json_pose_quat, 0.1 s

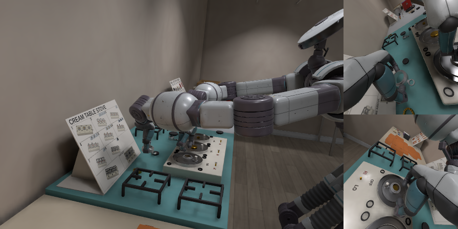R 662 215 87, 0 1 -100, 24 97 1, 26, tips 24 26 134, 25 90 135, 9 54 92. L 835 258 73, 0 -1 -100, -25 97 -1, 29, tips 23 -23 137, 24 -92 137, 9 -54 83. Base. Camera 480 1355 532, 22 -95 -24, -97 -24 8
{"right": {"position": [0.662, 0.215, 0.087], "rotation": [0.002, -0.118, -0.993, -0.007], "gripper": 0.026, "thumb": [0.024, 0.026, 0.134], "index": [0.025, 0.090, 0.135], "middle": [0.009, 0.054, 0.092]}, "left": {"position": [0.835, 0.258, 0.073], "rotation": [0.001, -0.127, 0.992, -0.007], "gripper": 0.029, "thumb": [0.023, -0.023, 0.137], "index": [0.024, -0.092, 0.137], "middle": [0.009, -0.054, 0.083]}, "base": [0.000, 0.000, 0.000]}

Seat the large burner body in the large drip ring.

{"right": {"position": [0.687, 0.163, 0.086], "rotation": [0.002, -0.140, -0.990, -0.007], "gripper": 0.027, "thumb": [0.024, 0.026, 0.133], "index": [0.024, 0.090, 0.135], "middle": [0.009, 0.054, 0.093]}, "left": {"position": [0.835, 0.258, 0.096], "rotation": [-0.001, -0.127, 0.992, -0.007], "gripper": 0.014, "thumb": [0.024, -0.032, 0.136], "index": [0.025, -0.083, 0.135], "middle": [0.009, -0.054, 0.081]}}
